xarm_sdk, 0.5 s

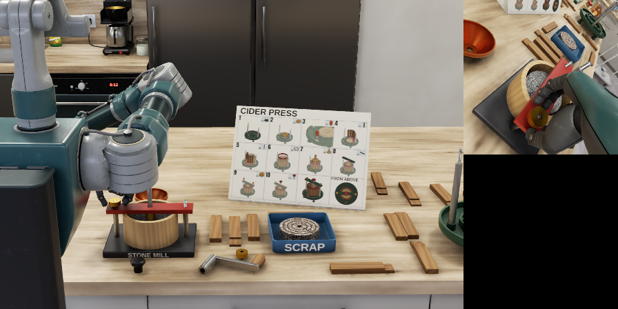R 536 -30 128, 0 -3 -100, 25 -97 3, 38, tips 16 21 124, 24 74 126, 6 74 125, -10 42 58, -22 41 52. Base. Camera -1107 -382 879, 94 2 -35, 2 -100 0
arm.set_servo_cartesian([536.4, -29.5, 127.6, 178.5, 0.2, 14.6])
arm.set_gripper_position(338)
arm.move_thumb(15.7, 20.7, 124.1)
arm.move_index(24.4, 74.0, 125.8)
arm.move_middle(6.1, 73.8, 125.4)
arm.move_ring(-9.7, 41.8, 58.1)
arm.move_little(-21.9, 40.6, 52.2)
base.move(0.0, 0.0, 0.0)

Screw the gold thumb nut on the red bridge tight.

arm.set_servo_cartesian([536.4, -28.9, 126.5, 179.7, -0.2, 80.0])
arm.set_gripper_position(346)
arm.move_thumb(14.9, 19.7, 124.1)
arm.move_index(23.4, 73.5, 125.8)
arm.move_middle(6.1, 74.5, 125.4)
arm.move_ring(-9.7, 41.3, 63.7)
arm.move_little(-21.0, 38.6, 58.4)
base.move(-0.3, 0.1, 0.0)
